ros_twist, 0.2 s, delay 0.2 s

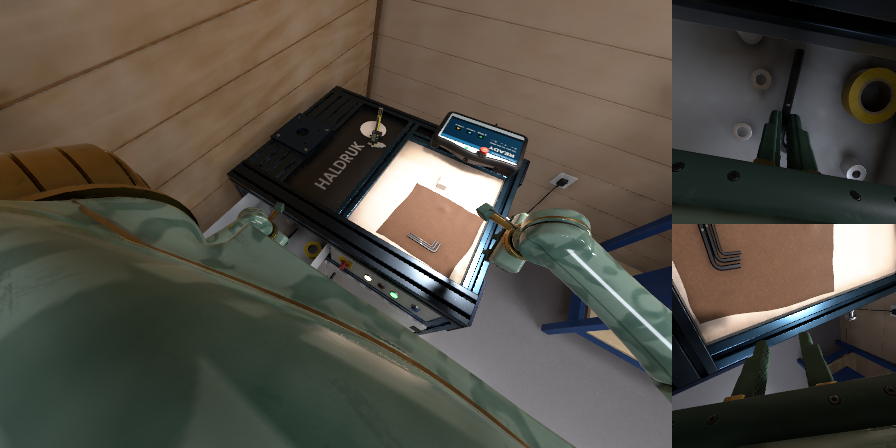R 479 -149 1022, 42 0 -91, 91 -2 42, 33. L 254 385 799, 26 -1 -97, -7 -100 -1, 8. Base. Head 34 60. Camera 79 38 1518, 41 28 -87, 57 -82 0

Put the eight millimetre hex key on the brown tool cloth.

right_twist: {linear: {x: 0.000, y: 0.000, z: 0.000}, angular: {x: 0.00, y: 0.00, z: 0.00}}
right_gripper: {position: 0.033}
left_twist: {linear: {x: -0.066, y: 0.004, z: 0.077}, angular: {x: 0.00, y: 0.00, z: 0.00}}
left_gripper: {position: 0.005}
cmd_vel: {linear: {x: 0.000, y: 0.000}, angular: {z: 0.00}}
head: {pan: 0.00, tilt: 0.00}
